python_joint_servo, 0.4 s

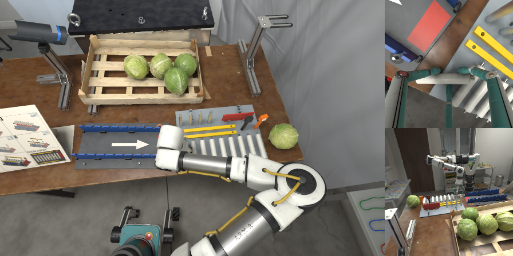R joints 113 58 -122 139 75 -77 160, 468 -235 27, 10 -10 -99, 19 -97 12, 46, tips 0 -30 200, 25 15 200, -25 15 199. Torso joints 253. Base. Camera 227 -263 868, 41 -2 -91, 3 -100 3
arm.servo_j([1.980, 1.018, -2.135, 2.422, 1.302, -1.340, 2.793])
arm.gripper.move(0.046)
arm.move_thumb(0.000, -0.030, 0.200)
arm.move_index(0.025, 0.015, 0.200)
arm.move_middle(-0.025, 0.015, 0.199)
torso.move(0.253)
base.move(0.000, 0.000, 0.000)

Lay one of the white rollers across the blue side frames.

arm.servo_j([1.921, 1.003, -2.099, 2.454, 1.231, -1.398, 2.839])
arm.move_middle(-0.026, 0.015, 0.199)
torso.move(0.254)
